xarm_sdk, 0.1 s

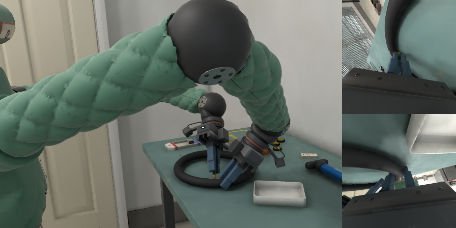R 656 -202 17, -63 14 -77, -22 -98 0, 24. L 650 -149 36, -27 -64 -72, 71 37 -60, 9. Camera 297 -999 426, 26 94 -24, 96 -28 -6
right.set_servo_cartesian([655.5, -202.4, 17.3, 179.9, 40.0, -12.6])
right.set_gripper_position(188)
left.set_servo_cartesian([649.8, -149.4, 36.2, -139.9, 20.7, 134.3])
left.set_gripper_position(69)

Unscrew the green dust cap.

right.set_servo_cartesian([656.1, -202.4, 17.4, 180.1, 39.9, -12.6])
right.set_gripper_position(0)
left.set_servo_cartesian([649.5, -149.0, 37.0, -135.5, 2.5, 154.3])
left.set_gripper_position(0)
